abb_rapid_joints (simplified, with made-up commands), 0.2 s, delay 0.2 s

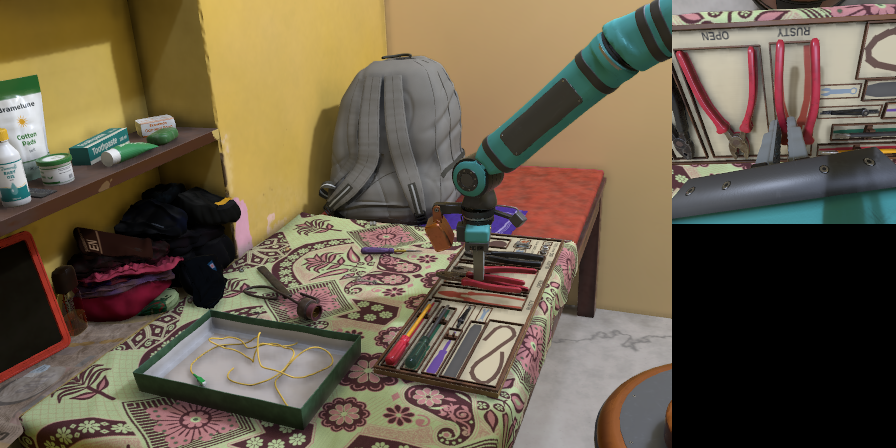R joints 53 5 128 0 47 -25, 378 -426 63, 0 0 -100, 48 88 0, 11. Base. Camera 931 830 725, -18 -91 -36, -97 23 -8
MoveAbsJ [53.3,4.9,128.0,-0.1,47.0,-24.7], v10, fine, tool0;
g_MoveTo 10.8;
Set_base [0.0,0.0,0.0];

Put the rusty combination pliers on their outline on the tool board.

MoveAbsJ [53.4,6.7,129.6,0.0,43.5,-25.0], v50, fine, tool0;
g_MoveTo 0.2;
